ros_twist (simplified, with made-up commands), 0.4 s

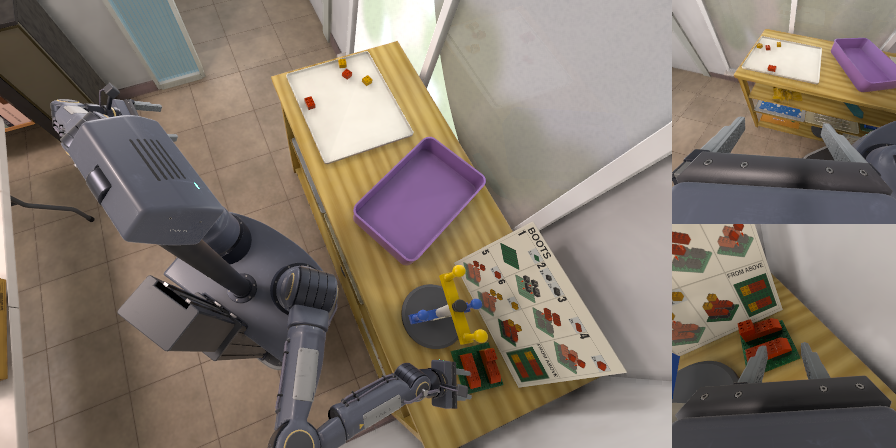R 102 -682 117, 38 -71 -59, -88 -47 0, 48. L 216 423 318, 71 -34 -62, -43 -90 0, 110. Base. Camera -43 -319 1156, 31 18 -94, 55 -83 2

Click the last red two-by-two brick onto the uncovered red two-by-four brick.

right_twist: {linear: {x: -0.123, y: 0.100, z: 0.195}, angular: {x: 0.10, y: 0.02, z: -1.11}}
right_gripper: {position: 0.050}
left_twist: {linear: {x: 0.000, y: 0.001, z: 0.000}, angular: {x: 0.00, y: 0.00, z: 0.00}}
left_gripper: {position: 0.110}
cmd_vel: {linear: {x: 0.000, y: 0.000}, angular: {z: 0.000}}
